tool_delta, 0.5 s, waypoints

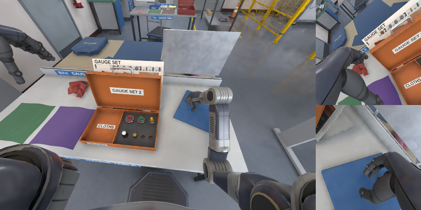R 195 514 389, 0 100 -1, -17 1 99, 29, tips 15 24 124, 24 68 125, 7 69 125, -10 40 66, -22 39 59. L -367 192 294, 0 100 0, -9 0 -100, 96, tips 15 12 123, 21 -106 124, 4 -106 125, -13 -107 122, -28 -104 102. Base. Head 5 52. Camera 606, 0 79 61, 100 0 0

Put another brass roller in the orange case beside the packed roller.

R414567516500500502501t499500500i500500500m500499500r500500499l500500500 L500500500500500500500 B500500500
